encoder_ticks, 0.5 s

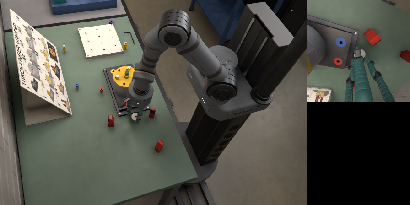R joints -59 87 39 132 -3 7 93, 393 1 25, 3 -2 -100, -86 51 -3, 42. Torso joints 808. Base. Camera 679 626 1138, -28 -49 -82, -93 33 12
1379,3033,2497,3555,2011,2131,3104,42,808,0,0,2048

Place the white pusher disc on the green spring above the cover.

1468,2997,2341,3556,1976,2331,2987,33,808,0,0,2048
